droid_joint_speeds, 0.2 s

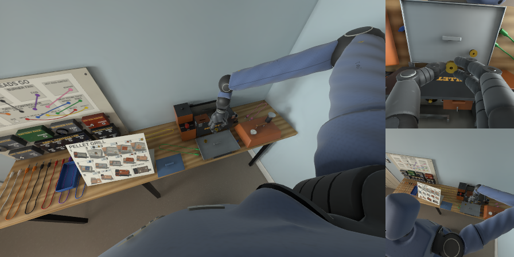R joints 98 51 -124 114 -62 -7 56, 644 -337 112, 0 0 -100, -6 100 0, 15, tips 0 -19 176, 15 18 177, -15 18 177. Torso joints 872. Base. Head -14 52. Camera 128 -28 851, 60 -15 -79, -25 -97 0

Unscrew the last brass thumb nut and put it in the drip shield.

[-0.33, -0.07, -0.06, -0.21, 0.27, -0.16, -0.11, 1.00, 0.000, 0.000, 0.000, 0.000, 0.000, 0.000, 0.000, 0.000, 0.000, 0.000, 0.000, 0.000, 0.00, 0.00, 0.00]
